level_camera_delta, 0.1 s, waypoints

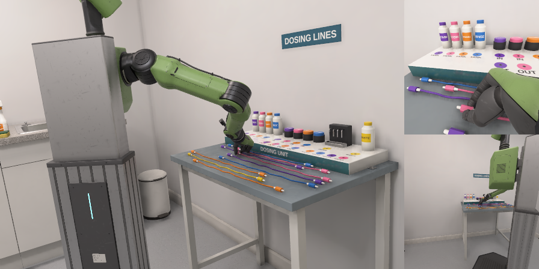R 137 406 1545, -28 80 53, 87 -2 49, 2, tips 17 34 124, 16 57 125, 6 44 68, -10 40 60. Base. Camera 1220, -2 19 98, 100 9 0

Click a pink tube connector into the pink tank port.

R502488499499500500498t500517494i503484494m500500498r500501498 B500500500
